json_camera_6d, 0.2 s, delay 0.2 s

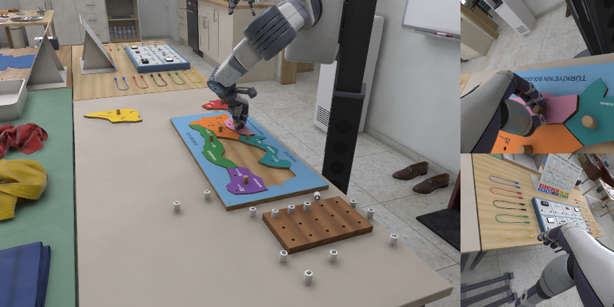R 56 -672 1772, -1 89 46, -95 -16 28, 96, tips 15 -12 123, 21 106 124, 4 106 125, -13 107 122, -28 104 102. L 30 -100 1325, -3 86 50, -50 42 -76, 6, tips 14 -36 124, 24 -57 125, 6 -57 125, -10 -43 56, -22 -42 51. Base. Camera 549, 1 -89 -46
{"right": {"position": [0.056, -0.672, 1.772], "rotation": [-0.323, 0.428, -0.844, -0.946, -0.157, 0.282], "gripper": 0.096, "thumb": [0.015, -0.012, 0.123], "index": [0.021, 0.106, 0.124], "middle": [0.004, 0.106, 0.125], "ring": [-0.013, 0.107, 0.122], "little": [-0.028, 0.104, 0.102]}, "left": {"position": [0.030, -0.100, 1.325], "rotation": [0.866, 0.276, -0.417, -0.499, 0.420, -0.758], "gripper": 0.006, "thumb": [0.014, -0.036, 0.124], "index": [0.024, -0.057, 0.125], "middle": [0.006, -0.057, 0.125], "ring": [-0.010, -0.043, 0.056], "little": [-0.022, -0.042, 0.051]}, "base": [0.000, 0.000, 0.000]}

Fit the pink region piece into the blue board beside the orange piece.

{"right": {"position": [0.056, -0.671, 1.772], "rotation": [-0.323, 0.428, -0.844, -0.946, -0.156, 0.283], "gripper": 0.096, "thumb": [0.015, -0.012, 0.123], "index": [0.021, 0.106, 0.124], "middle": [0.004, 0.106, 0.125], "ring": [-0.013, 0.107, 0.122], "little": [-0.028, 0.104, 0.102]}, "left": {"position": [0.031, -0.096, 1.326], "rotation": [0.866, 0.276, -0.417, -0.499, 0.420, -0.758], "gripper": 0.006, "thumb": [0.015, -0.035, 0.124], "index": [0.024, -0.058, 0.125], "middle": [0.006, -0.058, 0.125], "ring": [-0.010, -0.043, 0.056], "little": [-0.021, -0.042, 0.051]}, "base": [0.000, 0.000, 0.000]}
